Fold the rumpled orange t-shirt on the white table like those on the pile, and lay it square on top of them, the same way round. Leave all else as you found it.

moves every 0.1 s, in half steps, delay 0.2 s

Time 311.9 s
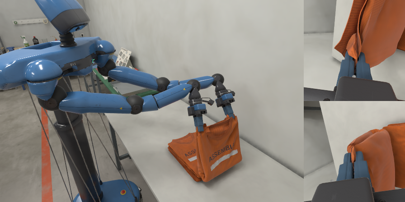C528 R553648440506581441460556572007e473612454 L601648464519574436467566567007e512614516

R478530538508496506500 L478530540507504509500
R478532538506496507500 L478532538507504509500
R479532537505498505500 L479532537506504507500
R479534535505498503500 L481532537505502505500
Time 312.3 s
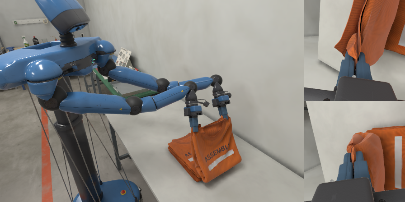C528 R548655449503584446455550574007e471616457 L596655473511579440465560572007e511617520

R479534537507496502500 L481534535
R481534537507496504500 L481534535503500503500
R481534535505496505500 L481534535504502505500
R481534535505496503500 L481534535504502505500
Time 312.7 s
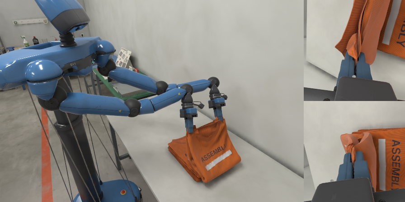C528 R544663458502586449451545575007e468621460 L592663481507582443464556575007e509624523

R481536535505496503500 L481536535503502503500
R482536532505496503500 L481538535503502503500
R482536532505496503500 L483536534505500505500
R481536535505496503500 L483536534505500505500
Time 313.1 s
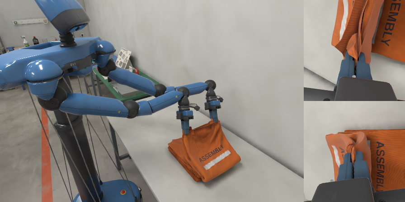C528 R540671465501588453448541575007e465624463 L588671489504583445463553576007e506630527

R480536533507496504500 L480536533503502503500
R482536532507494504500 L480538533504502505500
R483538534509494504500 L482536532505500505500
R481538535511494503500 L483538534505500505500
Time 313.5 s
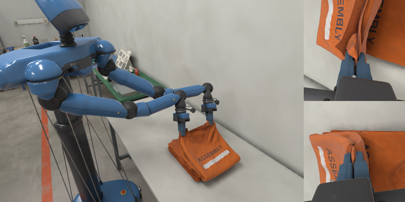C528 R536679473501590456445537575007e463627465 L584679496501585447462549578007e504634530

R482538532511494503500 L482538532505500503500
R484536530509494504500 L484536530505502503500
R485534527509494504500 L485534527505502503500
R486528523509494504500 L488526524505500503500
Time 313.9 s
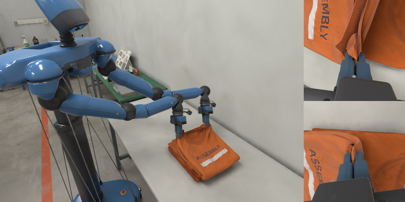C528 R533688480501593463440530574007e461630466 L581688504498587450460545580007e502638532

R490520515 L490520517
R493512510504498501500 L493514510502500501500
R495506505 L495508505
R499502502
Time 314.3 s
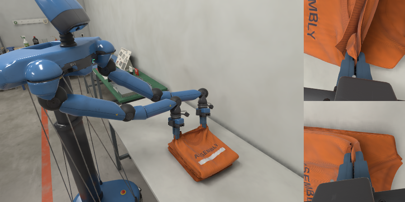C528 R530694485500595468437525574007e459631467 L578694509496588452460543581007e500639534

hold
hold
hold
hold
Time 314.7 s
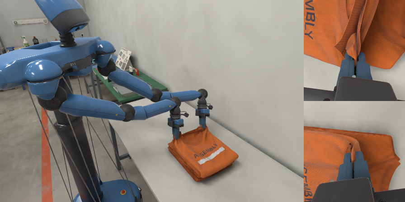C528 R530695486500595469437524574007e459632467 L578696510496588453460542581007e500640534

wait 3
R497504505500498500500 L497502505498500501500
R495508510500496500500 L495506510496500499500
R494512514499496498500 L492512515493498496500
R492516517501496498500 L492516517492498494500
R490518517501496498500 L490518517490498495500
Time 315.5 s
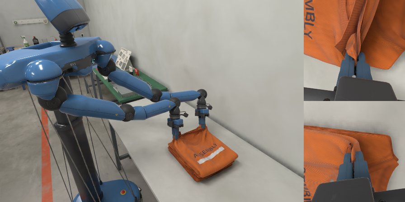C528 R529697487501595469435524572007e458632468 L577697511497587451460544580007e500640535

R490518517501496498500 L492516517490498495500
R492518515501496498500 L492518517491498496500
R494518514501496498500 L494518514491498496500
R494518514499496498500 L494518514490498495500
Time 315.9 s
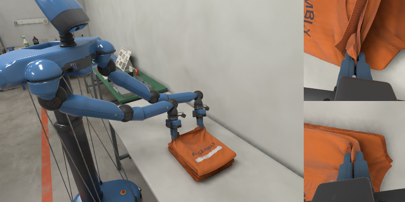C528 R527701491504595470434525571007e456634469 L575701515501583444461552576007e496645539

R494518514499496496500 L493516512490498495500
R495516512501496496500 L493516512490498495500
R495516510501496498500 L495516512490498495500
R494512508 L496514507493498496500
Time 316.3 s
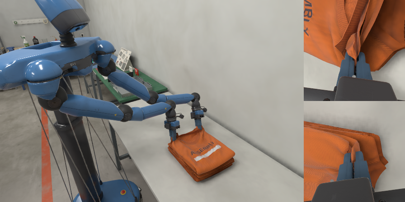C528 R526705494507595469433527569007e455634471 L574705518505578438462559571007e493647542

R495510505500498500500 L497510505495498497500
L499504504498500499500
R501502502502498499500
hold
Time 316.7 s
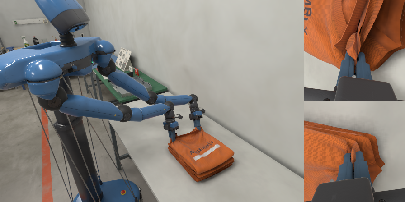C528 R525707495509595470432528567007e454635472 L573708519508575434462563568007e492649544

R498500501500500500500
hold
R500500500500500500533 L500500500500500500532
hold
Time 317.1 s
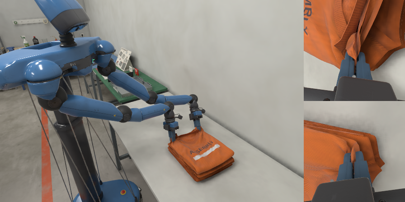C528 R525707495509595470432528567007e454636471 L574707519507575434463563568007e492649544

hold
hold
hold
hold
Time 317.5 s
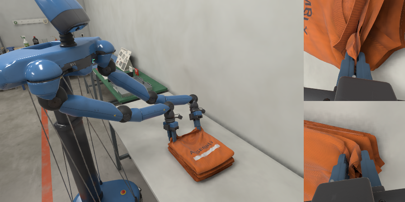C528 R525708495509595470431528567031e454636472 L574707519507575434463563568012e492648544

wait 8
R498500501
hold
hold
hold
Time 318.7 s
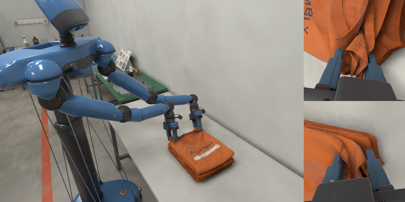C528 R525708495509595470431528567040e454636471 L574707519507575434463563568039e492648544

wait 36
R502500499
hold
hold
hold
hold
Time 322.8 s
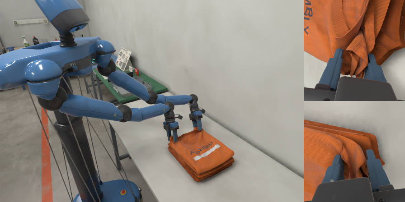C528 R526708495509595470431528567040e454635472 L574707519507575434463563568039e492648544

R499500502502500501500 L497502503502500501500
R496502507504502501500 L494502508505500503500
R493502512507502502500 L493504510507500504500
R490502515511502503500 L492506515510500505500
R490502515511502503500 L490504515512500505500
R490502515511502503500 L490504515512500505500
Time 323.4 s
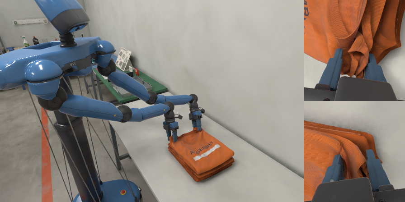C528 R525708497508596473432525569040e454636471 L573708521506577437461560570039e492649544

R490502517511502503500 L490504515512500507500
R490502517511502503500 L490504517512498507500
R491502519511500503500 L490504517510498505500
R488504518509500504500 L490504517510500505500
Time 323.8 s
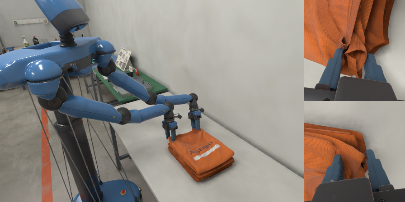C528 R523709500505598481432517572040e452638470 L571709524503583444459552575039e491649543

R488502518509502504500 L488502518512500507500
R489500520512502505500 L488502518512498507500
R489500520512500505500 L488502518510498507500
R489500520511500503500 L489500520510498507500
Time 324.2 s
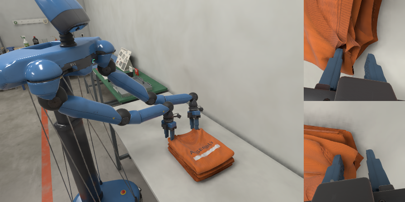C528 R521709505503599489433510573040e451640470 L568710528499587451456544579039e491650543

R490500522511502503500 L490498522512498505500
R492498521511502503500 L487496520510498505500
R490492517511502503500 L488492518510500505500
R491488513509502504500 L492486517508500506500
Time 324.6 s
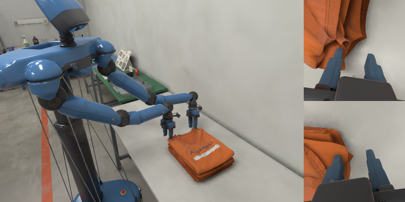C528 R519709509500600498433502574040e451641469 L566710533496591459453535581039e490650543

R492480509 L493480512505500505500
R493474506503500503500 L495474510
R495472504503500503500 L495472505502500501500
R499470502502500501500 L497472503502500501500
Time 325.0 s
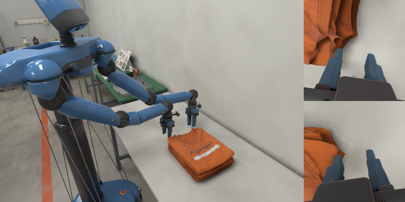C528 R517707512498600504434496575040e450643468 L564707536492593464451528583039e490650543

R498472501 L500472500
R497472497498498499500 L500472500
R498472494 L502470499498502499500
R500472494495498497500 L501470498
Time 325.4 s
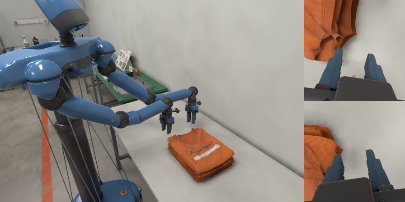C528 R516700513497600506434494575040e450643468 L564702537492594466451526583039e490651543

R502472491495498497500 L501470498498502499500
R499472490498498499500 L503474497
R501474487498498499500 L505474495498500499500
R502476487496498499500 L506474492
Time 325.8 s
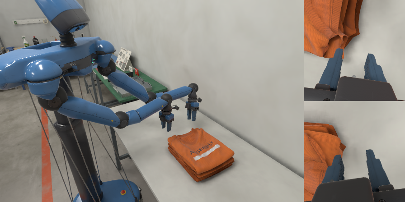C528 R516694512499600503433497574040e449643468 L564695537492593464452528583039e490650544

R503480489496498499500 L505480495
R502486491 L503486495
R501494496 L501492498
L502496499499502498500
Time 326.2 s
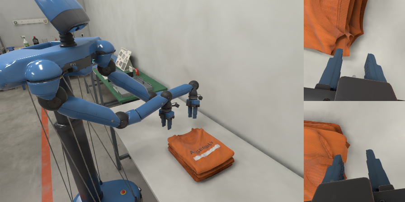C528 R517689509500600500432500573040e449643468 L565690536493593463452529583039e492649544

hold
L498500501500500500500
R499498498 L499500498
R504498493 L505500490502500499500
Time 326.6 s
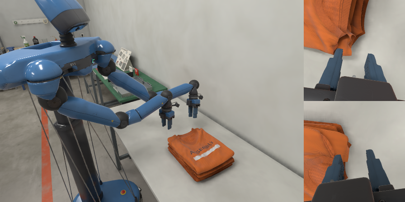C528 R517688508500600500432500573040e449643468 L566689535493593463453530583039e492648543

R510500485500498500503 L511500480506502498504
R518504476502498499500 L516500470510502499500
R524508468502498499506 L522502460512502499507
R527514463502498501500 L523506456513504496500
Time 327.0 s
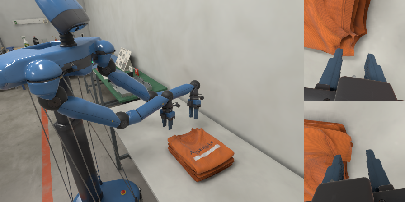C528 R518688506500600500431500572040e450643467 L567689533494594466454528584039e493648542

R529518463502498501508 L519508457515504496500
R526524468502496499500 L514518463515504494500
R521530471502498499500 L512526469513506494503
R515528479502498501500 L508526479511506495500
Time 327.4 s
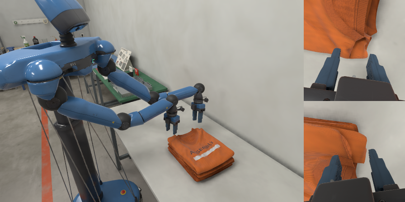C528 R524692498499600502430498571048e453642463 L572691523495597476457519588046e495646535

R511522487 L506518486507502496500
R505512495 L502510493
L500504500502500499500
hold
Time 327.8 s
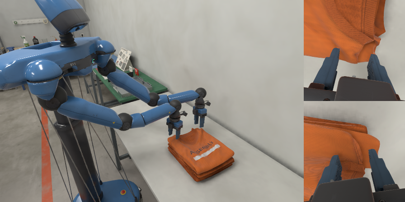C528 R527698494498600503429497570048e455641460 L574696519498599483460515591049e495646531

hold
R499506498 L500504500502500499500
R499512498 L500512500504500501500
R502520499502500499500 L502520499507500502500
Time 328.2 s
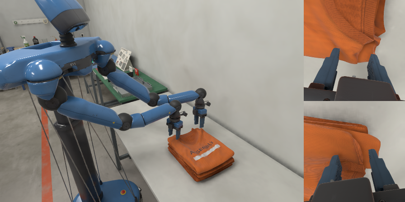C528 R528698494499600503429497570048e455641460 L574696519498599484460514591049e495646530

R502526499 L504524501509500502500
R500528500502500501500 L502526501511502503500
R500526500 L501526502509502504500
R502526499 L501528502504500501500
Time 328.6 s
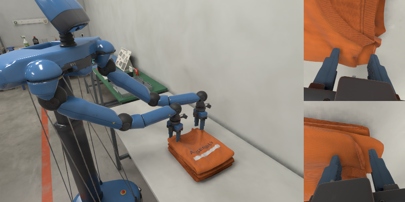C528 R528703494498600504429496570048e455642460 L574701519497599490460508591049e496645529

R500526500 L500528500
R500520500 L500520500
R498514501500500500493 L500514500500500500494
R498508501
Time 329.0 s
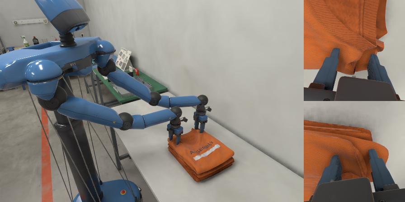C528 R528709494498600505429495570048e456640460 L574707519495600493461504592049e497643528

R497504503500500500490 L498500501500500500490
R495502504 L499500502499500498490
R495504504500500500490 L499500504500500500490
R495502504500500500490 L499500502500500500490
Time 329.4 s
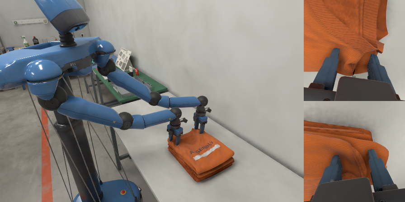C528 R528710494498600504429496570039e456640460 L574709519495600493461505592043e498643528

R495502504501500502490 L499500502500500500490
R495502504501500502495 L499500502500500500490
R495500504500500500490 L499500502
R495500504 L499500502500500500490
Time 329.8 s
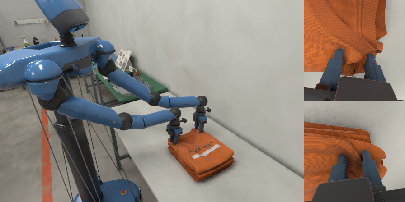C528 R527710495498600504429495570024e456641460 L574709520496600493461505592031e497644528

R495500504500500500495 L499500502500500500490
R495502504 L499500502500500500490
R495502505501500502495 L499500502500500500490
R495502505 L499500502
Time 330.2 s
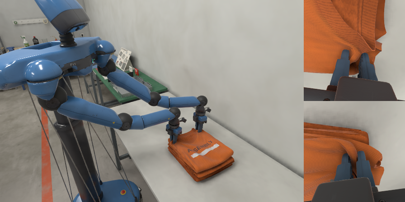C528 R526710495498600504429496570013e455642460 L574709520496600493461505592020e497644528

R495500504 L499500502500500500490
R495500504
R495502504 L499498502
hold
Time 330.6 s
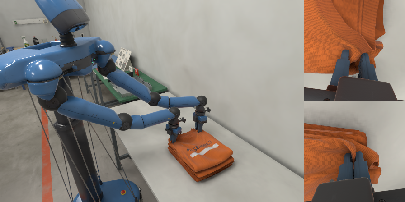C528 R526710496498600504429495570006e455642461 L574709521496600493461505592020e497644529

hold
hold
L498500501500500500495
hold
